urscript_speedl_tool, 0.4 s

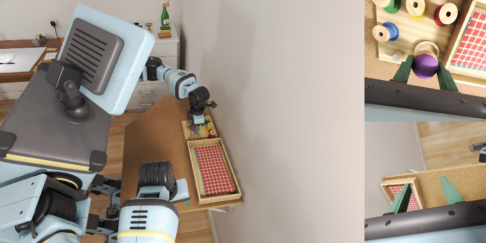R -2 640 243, 24 97 4, -96 24 -14, 60. L 84 736 664, 0 100 1, 15 1 -99, 48. Base. Camera 812, 2 72 69, 100 -2 0

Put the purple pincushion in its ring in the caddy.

speedl(in_tool([0.000, 0.000, 0.000, 0.00, 0.00, 0.00]), a=5) # right
rq_move(117) # right
speedl(in_tool([0.004, 0.009, 0.043, 0.00, 0.00, 0.00]), a=5) # left
rq_move(166) # left
set_base([0.000, 0.000, 0.000])
